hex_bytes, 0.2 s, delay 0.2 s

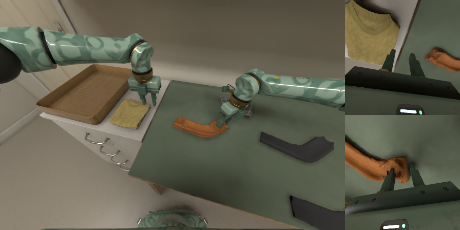R 231 433 310, -15 98 -9, 85 18 49, 37. L -101 353 366, 1 100 -1, 99 -1 -16, 35. Base. Head 0 50. Camera 1253, 0 77 64, 100 0 0

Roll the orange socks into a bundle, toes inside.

8017F680F800800800BC1800800800800800800AD6800800800800800
